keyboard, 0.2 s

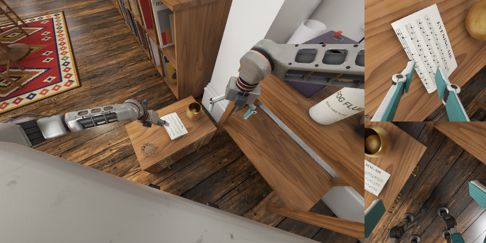R 207 475 292, 0 100 0, 96 0 -27, 144. L -120 703 346, 45 88 15, 89 -42 -17, 40. Camera 1122, 0 89 46, 100 0 0

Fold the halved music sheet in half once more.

L> d2 f1 w1 e7 j4
